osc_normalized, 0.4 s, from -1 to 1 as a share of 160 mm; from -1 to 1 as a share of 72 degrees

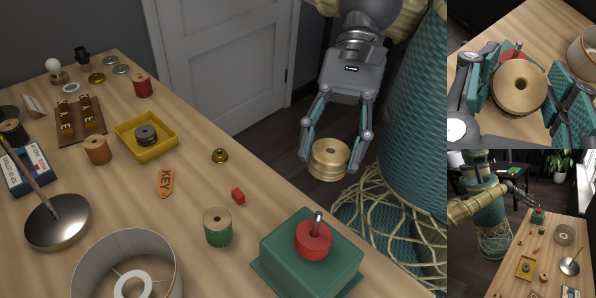R 403 317 213, 24 75 -62, 95 -30 0, 55. Camera 495 660 547, 12 -71 -69, -99 -12 -6

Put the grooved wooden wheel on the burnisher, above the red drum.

[-0.029, 0.038, 0.063, 0.000, 0.000, 0.000, 0.20]
